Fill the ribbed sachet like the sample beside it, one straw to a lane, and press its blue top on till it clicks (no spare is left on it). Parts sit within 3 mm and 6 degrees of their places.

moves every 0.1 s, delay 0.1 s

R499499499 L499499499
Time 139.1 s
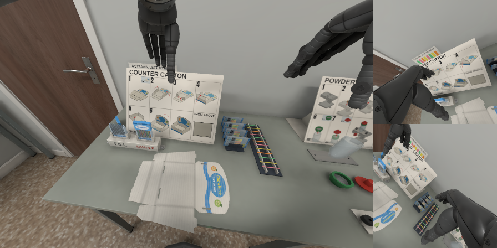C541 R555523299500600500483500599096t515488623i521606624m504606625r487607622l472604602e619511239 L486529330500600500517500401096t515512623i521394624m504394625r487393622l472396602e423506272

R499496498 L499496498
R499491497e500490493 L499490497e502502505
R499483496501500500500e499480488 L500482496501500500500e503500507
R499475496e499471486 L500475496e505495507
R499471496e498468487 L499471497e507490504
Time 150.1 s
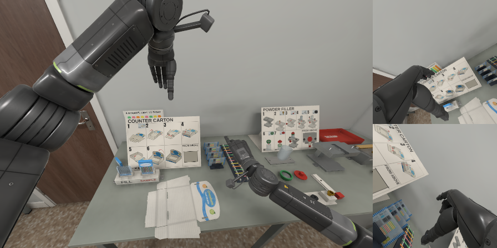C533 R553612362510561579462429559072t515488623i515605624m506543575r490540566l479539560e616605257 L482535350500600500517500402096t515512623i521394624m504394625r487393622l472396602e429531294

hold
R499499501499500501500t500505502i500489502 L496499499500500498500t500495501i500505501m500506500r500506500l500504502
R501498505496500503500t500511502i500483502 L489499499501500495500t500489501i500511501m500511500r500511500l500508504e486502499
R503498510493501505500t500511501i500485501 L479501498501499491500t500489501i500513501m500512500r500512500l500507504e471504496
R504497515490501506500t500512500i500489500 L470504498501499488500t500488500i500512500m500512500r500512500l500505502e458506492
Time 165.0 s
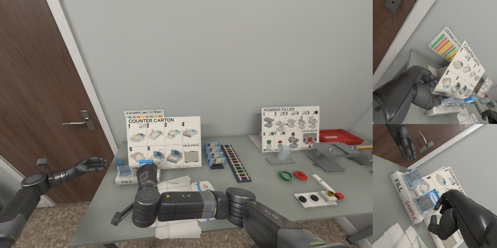C533 R459629334510584553450459576006t517531606i518561607m507544573r490540566l479539559e543617297 L394630350598518510513486402030t515476625i521431626m504431625r488430622l473428609e384609252

R530514508487514510500i500501500
R528514508486513509500
R527514510486514509500
R524514511486514508500
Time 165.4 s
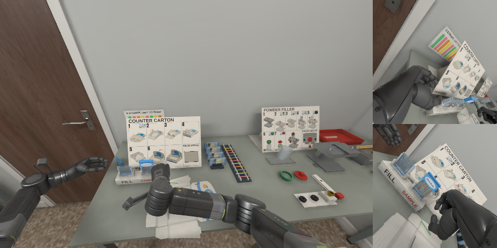C533 R468634336507592537468467589006t517532606i518562608m507544574r490540566l479539560e550621293 L394630350598518510513486402030t515476625i521431626m504431625r488430622l473428609e384609252

R523515512486515507500
R520514512486515506500
R518514511486515504500
R515515509487514503500
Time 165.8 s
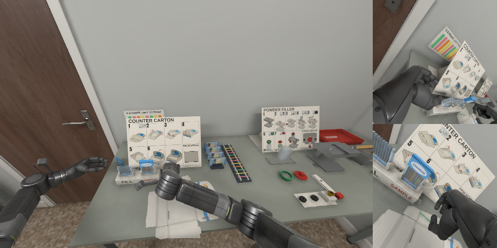C533 R478641340501599516491484598006t517532606i518562608m507544574r490540566l479539560e552624290 L394630350598518510513486402030t515476625i521431626m504431625r488430622l473428609e384609252

R512516508488513502500
R509515506e497500500
R505513504497504500500e501500500
R503508502
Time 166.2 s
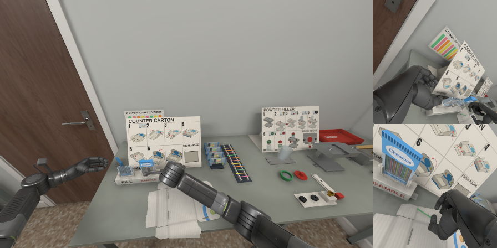C533 R483648342500600500508500600006t517532606i518562608m507544574r490540566l479539560e551625289 L394630350598518510513486402030t515476625i521431626m504431625r488430622l473428609e384609252

R502504500
hold
hold
hold
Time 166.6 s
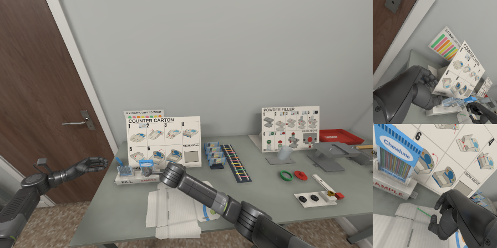C533 R483650343500600500509500600006t517532606i518562608m507544574r490540566l479539560e551625289 L394630350598518510513486402030t515476625i521431626m504431625r488430622l473428609e384609252

R501504499
R500510499
R500514498
R500514498
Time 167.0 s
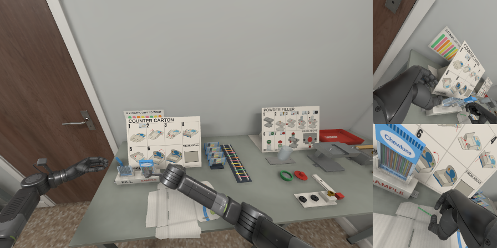C533 R483653343500600500509500600006t517532606i518562608m507544574r490540566l479539560e551626288 L394630350598518510513486402030t515476625i521431626m504431625r488430622l473428609e384609252

R501511498
R501509499
R501507500
R501505500
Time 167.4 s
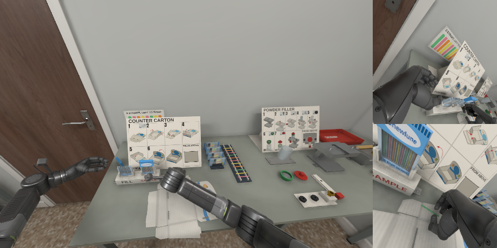C533 R483657343500600500509500600006t517532606i518562608m507544574r490540566l479539560e552627287 L394630350598518510513486402030t515476625i521431626m504431625r488430622l473428609e384609252

R501502499
hold
hold
Rt500502500i500498501
Rt500505500i500496500
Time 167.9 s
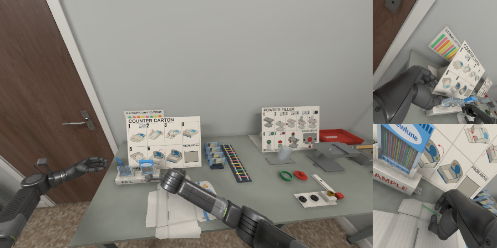C533 R483658343500600500509500600005t517532606i518562607m507544574r490540566l479539560e552627286 L394630350598518510513486402030t515476625i521431626m504431625r488430622l473428609e384609252

R501501499
Ri500496500
Ri500496501
Rt500501500i500496501
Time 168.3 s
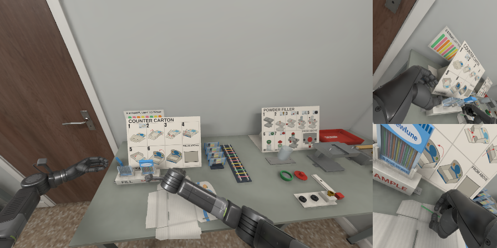C533 R483658343500600500509500600000t517537606i518558607m507544574r490540566l479539560e552627286 L394630350598518510513486402030t515476625i521431626m504431625r488430622l473428609e384609252

Rt500502500i500496500
Rt500502500i500496500
Rt500503500i500496500
Rt500504500
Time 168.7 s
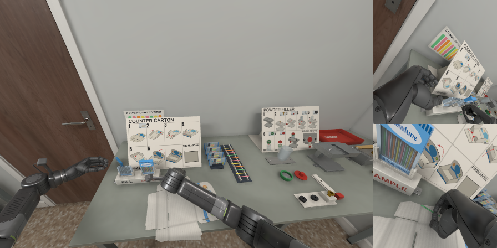C533 R483658343500600501509499600000t517539606i519553607m507544574r490540566l479539560e552627286 L394630350598518510513486402030t515476625i521431626m504431625r488430622l473428609e384609252

Rt500501499i500499499
Rt501503497i501497498m500500497r500500497l500500498
R501501498l501500497
R501497498m500500497r500500497
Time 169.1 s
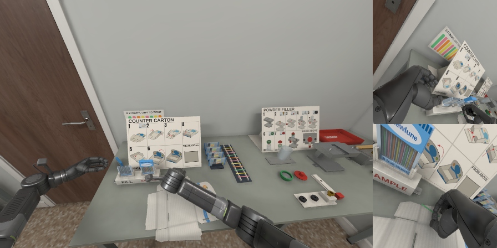C533 R483658343500600500509500600000t518539606i519553607m507544573r490540565l478539559e552627286 L394630350598518510513486402030t515476625i521431626m504431625r488430622l473428609e384609252

R501493498500499500500m500500497r500500497l501501497
R500488499501499500500t500503499m500500497r500500497
R499483499502497500500m500500497r500500497l500500498
R497478499506493500500i500497498m500500497r500501497l500500498
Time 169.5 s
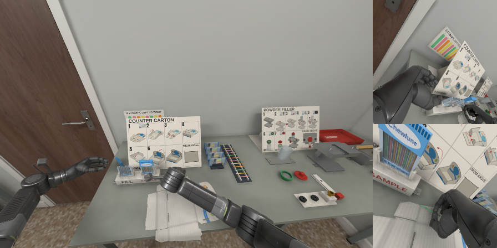C533 R483656343500600501508499600000t518540606i519553607m507544568r490540561l479540555e552627286 L394630350598518510513486402030t515476625i521431626m504431625r488430622l473428609e384609252

R495474498510487500500
R492474497513484499500m500500498l500501498
R489474496514483498500e510492509
R486475496514484498500r500501499l500501499e506491511
